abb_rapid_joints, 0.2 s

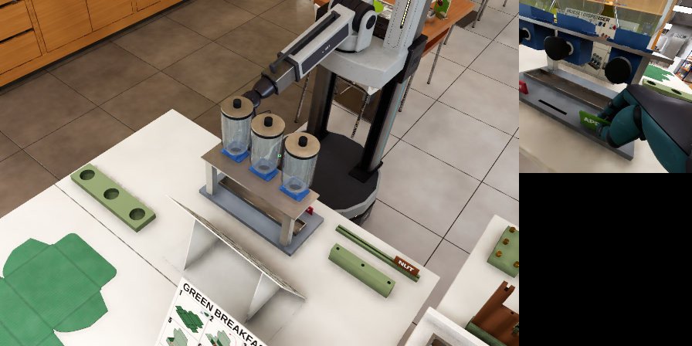R joints 7 72 74 50 -39 -35, 701 45 831, 10 45 -89, 99 7 15, 0, tips 15 39 121, 23 55 121, 6 53 122, -8 29 64, -17 31 57. Torso joints 654. Base. Camera 1637 780 2067, -55 -40 -73, -64 77 6
MoveAbsJ [7.2,72.4,74.3,49.9,-39.1,-35.1], vmax, fine, tool0;
g_MoveTo 0.3;
Set_thumb [15.3,39.0,121.4];
Set_index [23.5,55.2,121.2];
Set_middle [5.6,53.5,122.4];
Set_ring [-7.5,28.6,64.3];
Set_little [-16.8,31.1,56.6];
Set_torso [654.4];
Set_base [0.0,0.0,0.0];

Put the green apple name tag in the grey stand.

MoveAbsJ [7.5,72.6,85.0,49.4,-41.9,-32.1], vmax, fine, tool0;
g_MoveTo 0.0;
Set_thumb [16.2,51.4,116.3];
Set_index [22.7,50.2,119.5];
Set_middle [5.2,45.2,118.0];
Set_ring [-7.7,28.9,63.2];
Set_little [-16.4,31.2,57.3];
Set_base [-0.1,0.1,0.0];
